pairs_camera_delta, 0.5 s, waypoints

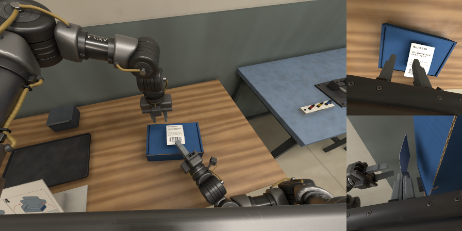R 21 120 620, -55 -67 49, -1 60 80, 0. L -55 15 618, 6 60 80, 100 -9 -1, 36. Base. Head -2 53. Camera 695, 0 -60 -80

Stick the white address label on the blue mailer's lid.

R: position x=-8 y=+10 z=+16 rotation rx=-0.3 ry=+0.0 rz=+0.0 grip=-1 | L: position x=+54 y=+19 z=+54 rotation rx=+0.2 ry=-0.5 rz=+0.4 | base forward=+0 left=+0 turn_left=+0.0 | head pan=-0.4 tilt=+0.0
